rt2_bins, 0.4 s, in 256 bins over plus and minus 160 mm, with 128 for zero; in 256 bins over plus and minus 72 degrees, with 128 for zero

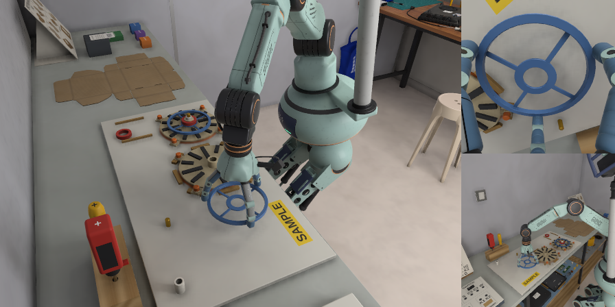R 392 451 68, 0 1 -100, 84 54 1, 142, tips 0 -83 146, 67 38 146, -69 39 147. Base. Camera 603 1040 678, -25 -76 -60, -95 32 0

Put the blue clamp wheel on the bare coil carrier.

0 129 45 129 128 128 118 25 128 128 128 128 128 128 128 128 128 128 128 128
